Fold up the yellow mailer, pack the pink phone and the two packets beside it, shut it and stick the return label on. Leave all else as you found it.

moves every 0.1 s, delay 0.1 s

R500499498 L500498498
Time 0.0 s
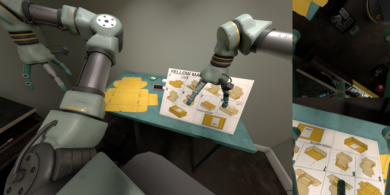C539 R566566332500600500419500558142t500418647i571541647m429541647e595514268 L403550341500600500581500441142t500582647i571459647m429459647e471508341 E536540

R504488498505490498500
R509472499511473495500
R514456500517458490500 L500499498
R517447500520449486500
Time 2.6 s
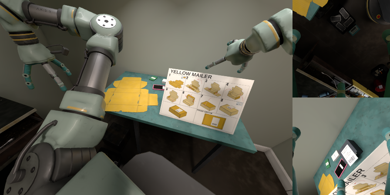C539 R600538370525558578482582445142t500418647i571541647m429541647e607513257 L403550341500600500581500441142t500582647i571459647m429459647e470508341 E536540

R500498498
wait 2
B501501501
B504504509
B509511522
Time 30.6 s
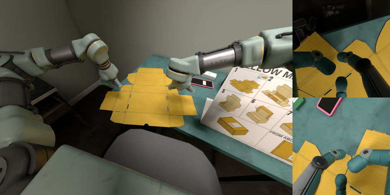C548 R553588351539577551480561423009t500500647i516510608m483509608e589513295 L457592359506597523523476594009t500500646i516491608m483491608e390541316 E517549

Rt500438505i540523538m460523538
Rt500433496i548528526m452528526
Rt500453493i535520510m465521510
Rt500475493i519511499m481511499
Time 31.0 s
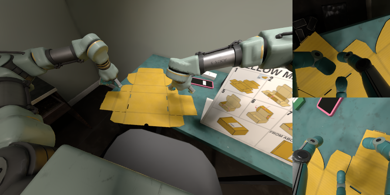C548 R553588351539577551480561423101t500443654i551530648m449529648e589513295 L457592359506597523523476594009t500500646i516491608m483491608e390541316 E517549

Ri508504498m492505498
Ri504502499
R499498497499500501500t500504499i498498499m503499499 L502499499500503500500
R489496489495501507500t500513500i490494500m510494500 L513499502497518499500
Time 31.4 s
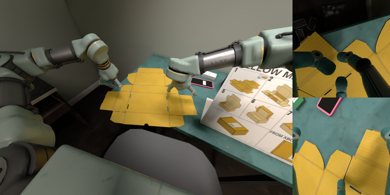C548 R553588351539577551480561423142t500418647i570540647m430541647e589513295 L457592359506597523523476594009t500500646i516491608m483491608e390541316 E517549

R478494479489502514500i490494500m510494500 L525499506494536498500
R468493472485503520500t500510500i490495500m510494500 L535499509492551496500
R465493468483503523500t500506500i490495500m510494500 L539499511493557493500
R462494466483503523500t500505500i490495500m510494500 L540500511495559490500
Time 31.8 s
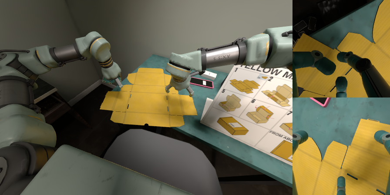C548 R548587347531585543472552419121t500431647i559534647m441534647e591514294 L463592360513598515549481585009t500500646i516491608m483491608e393541319 E517549

R460494463484503523500t500505500i491494500m510494500 L540500511497559487500
R457496460487503521500t500506500i497498500m504498500 L541500510500559485500
R455497457491504519500t500507500i496498500m504498500 L541500511502558482500
R454500455496504515500t500508500i497498500 L541500511505557479500
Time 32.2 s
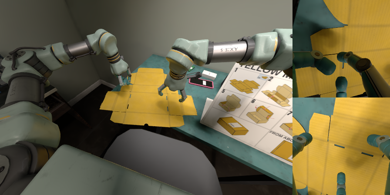C548 R534586335510596527459528413100t500438647i549528647m452528647e594519295 L476593363528596496588476540009t500500646i516491608m483491608e401542325 E517549

R453501453501504512500t500499500i495497500m505497500 L540501511507556476500
R452503451506504509500t500508499i484491498m516490498 L539501511509554473500
R452504450509504507500t500503499i499500500m501500500 L538505510510551473500
R452507449511505506500m497502500 L531515508509541476500
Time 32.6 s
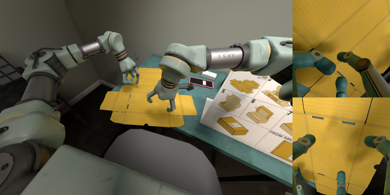C548 R519586321497597525452521415087t500443647i543525647m457525647e590523298 L489593366543588479587453482009t500500646i516491608m483491608e411546331 E517549

R454511452511504505500 L522527505508528483500
R463521462509504504500m496502500 L513532502505515490500
R475531476507502503500e462516512 L508529499
R488537493 L504518498501502498500
